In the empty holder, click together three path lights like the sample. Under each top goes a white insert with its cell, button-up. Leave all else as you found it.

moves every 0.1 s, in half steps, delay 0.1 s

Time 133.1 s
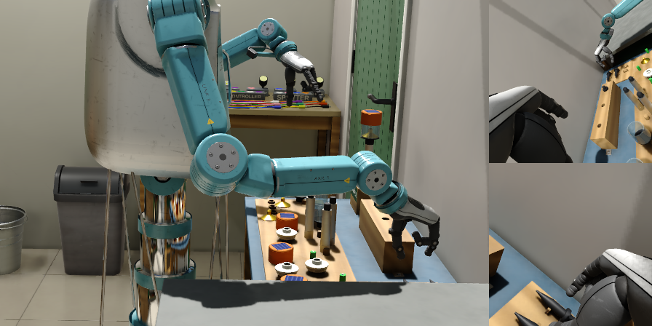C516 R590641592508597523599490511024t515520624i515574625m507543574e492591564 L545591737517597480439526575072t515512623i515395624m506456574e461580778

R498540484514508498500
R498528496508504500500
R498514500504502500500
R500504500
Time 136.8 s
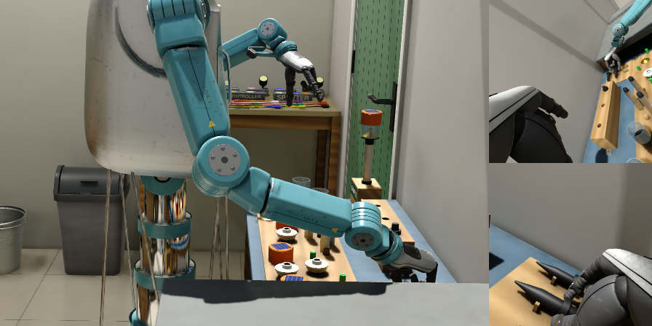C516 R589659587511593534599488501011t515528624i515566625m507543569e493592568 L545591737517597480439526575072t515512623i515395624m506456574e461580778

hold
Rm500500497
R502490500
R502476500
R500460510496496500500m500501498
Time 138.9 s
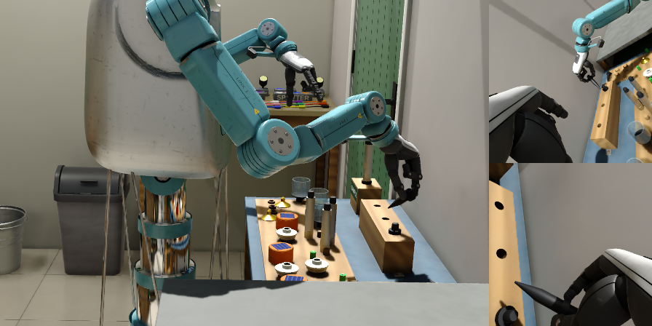C516 R596624643522594475578498563012t515529624i515566625m507545563e515588588 L545591737517597480439526575072t515512623i515395624m506456574e461580778

R515522568484484488500
R509520548488488490500
R504522526492492494500
R502516508
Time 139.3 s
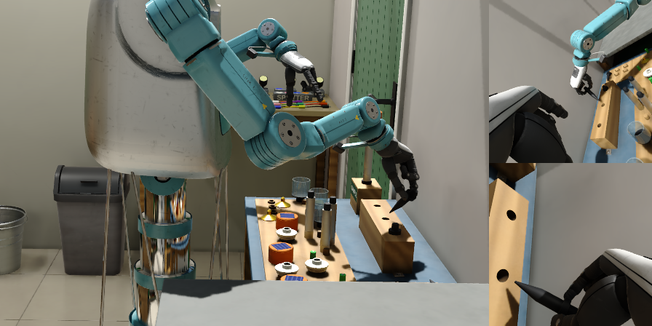C516 R600629655533589467571500571012t515529624i515566625m507545563e519587599 L545591737517597480439526575072t515512623i515395624m506456574e461580778

R500508502500498500500
hold
hold
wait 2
R494510506
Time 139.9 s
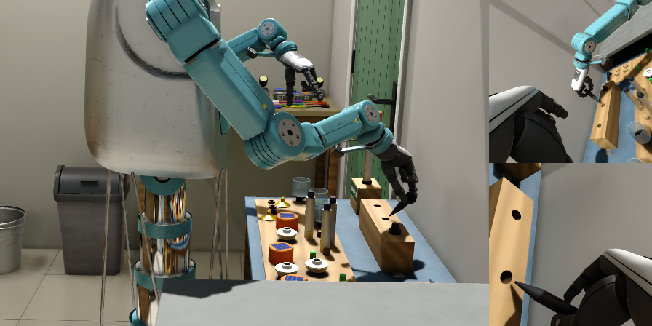C516 R600630656533588467570500572012t515529624i515566625m507545563e519587600 L545591737517597480439526575072t515512623i515395624m506456574e461580778

R486518512
R478520518
R474516522
R472508526
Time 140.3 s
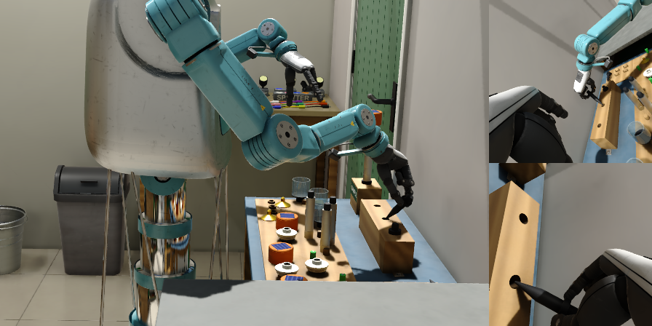C516 R597633658533588467570500572012t515529624i515566625m507545563e517589602 L545591737517597480439526575072t515512623i515395624m506456574e461580778

R474502526
R474508524
R476518522
R484528518
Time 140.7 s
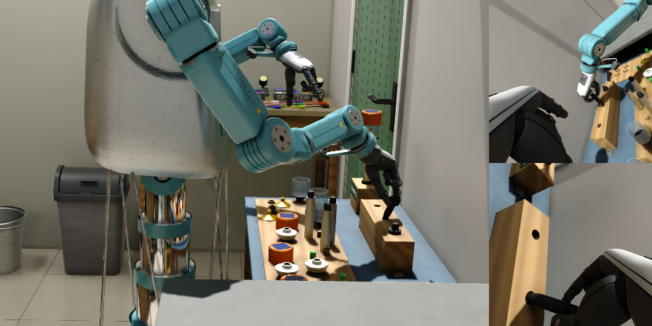C516 R591635663533588467570500572012t516529624i515566625m507545563e514591604 L545591737517597480439526575072t515512623i515395624m506456574e461580778

R492536510t500508498i501491498
R496536502t500504499i501494499
R498530500t500503499i501496499m500500501
R500516500m500500502
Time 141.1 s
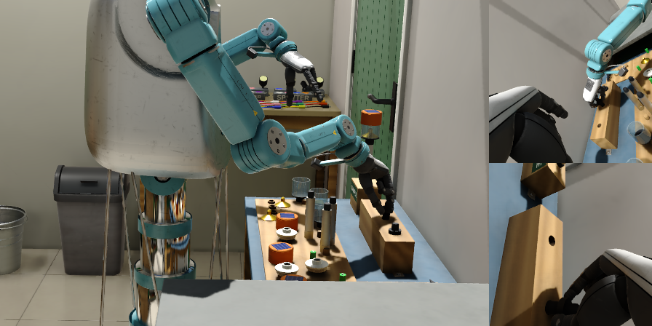C516 R589642665533588467570500572012t515529624i515566625m507544563e512592607 L545591737517597480439526575072t515512623i515395624m506456574e461580778

Rm500500503
hold
hold
hold
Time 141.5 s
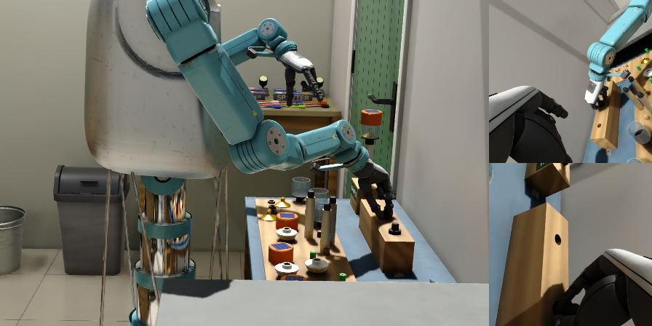C516 R589644665533588467570500572013t515528624i516566625m507544566e511592607 L545591737517597480439526575072t515512623i515395624m506456574e461580778

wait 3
R500502500t500502500i500498500
R500504500t500501500i500499500
Rt500499500i500501500
R500502500t500498500i500502500
